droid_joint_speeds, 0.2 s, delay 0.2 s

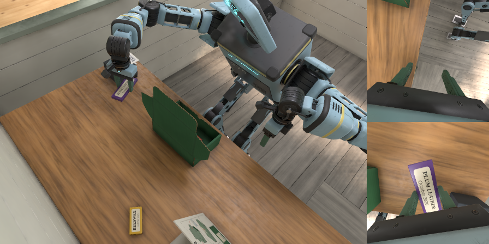R joints 141 39 -96 77 100 -96 12, 619 -276 109, 1 0 -100, 43 -90 0, 49. L joints 154 71 -94 136 113 -99 -22, 358 293 126, 0 0 -100, -100 -4 0, 74. Torso joints 256. Base. Camera 1006 432 939, -44 -40 -81, -73 67 7

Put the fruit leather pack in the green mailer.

[0.03, -0.13, 0.07, 0.62, 0.12, 0.07, -0.12, 0.64, -0.03, 0.00, -0.02, 0.01, -0.03, 0.02, -0.01, 0.33, 0.011, 0.000, 0.000, 0.00]
